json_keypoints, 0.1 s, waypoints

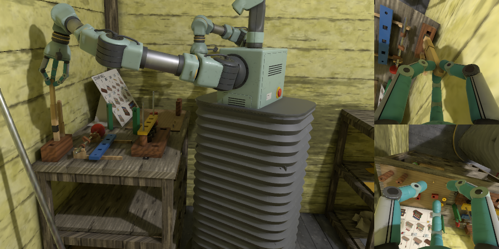R 428 -240 1061, 0 0 -100, -23 97 0, 42, tips 0 -29 146, 26 15 146, -25 15 147. L 600 496 1067, 22 16 -96, 3 99 17, 10, tips 0 15 146, 10 -5 145, -12 -7 146. Base. Camera -449 1154 1253, 54 -80 -29, -82 -56 3
{"right": {"points": [427.9, -240.0, 1180.7, 434.8, -270.4, 1060.7, 420.8, -209.9, 1060.7], "thumb": [0.0, -28.6, 146.3], "index": [25.6, 14.6, 146.4], "middle": [-25.2, 14.5, 146.7]}, "left": {"points": [573.6, 477.1, 1182.2, 600.8, 511.0, 1069.3, 600.0, 481.1, 1064.2], "thumb": [0.0, 14.6, 146.2], "index": [9.6, -5.2, 145.3], "middle": [-12.2, -6.9, 146.3]}, "base": [0.0, 0.0, 0.000]}

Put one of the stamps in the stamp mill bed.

{"right": {"points": [427.5, -240.8, 1180.6, 434.9, -270.9, 1060.5, 420.5, -209.8, 1060.7], "thumb": [0.0, -28.3, 146.3], "index": [25.7, 14.6, 146.4], "middle": [-25.8, 15.3, 146.7]}, "left": {"points": [534.2, 410.2, 1211.6, 553.2, 425.8, 1093.7, 537.9, 413.2, 1091.3], "thumb": [0.0, 1.5, 139.1], "index": [-2.1, 1.6, 137.4], "middle": [2.8, 4.9, 136.3]}, "base": [0.1, 0.4, -0.001]}
